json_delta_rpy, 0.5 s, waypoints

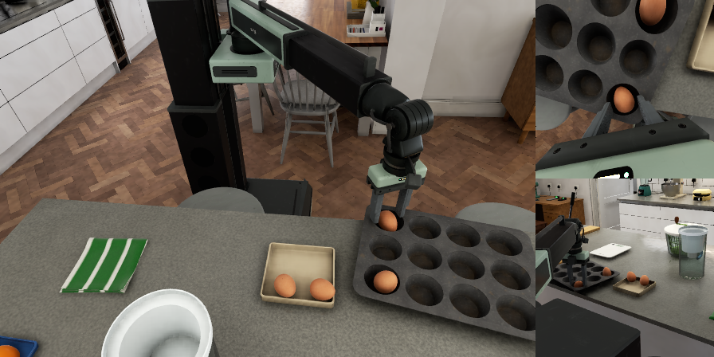R 499 -688 963, 0 1 -100, -92 -38 -1, 53. Camera 347 -1276 1571, -16 74 -65, 99 16 -7

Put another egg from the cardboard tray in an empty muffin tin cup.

{"arm": {"position": {"x": 0.1, "y": -0.1, "z": 26.9}}}
